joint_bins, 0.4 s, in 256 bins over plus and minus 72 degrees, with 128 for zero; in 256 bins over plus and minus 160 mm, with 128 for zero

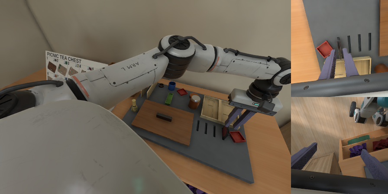R joints 14 99 24 131 -56 111 -132, 250 -351 302, 0 0 -100, 0 100 0, 128. L joints 94 1 -106 48 104 -81 71, 584 30 101, 0 0 -100, -43 90 0, 21. Torso joints 358. Base. Head 49 44. Camera 124 62 531, 47 54 -69, 75 -66 0

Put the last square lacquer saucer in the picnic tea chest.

128 128 128 128 128 128 128 255 122 127 127 126 125 133 128 42 128 128 128 128 128 128
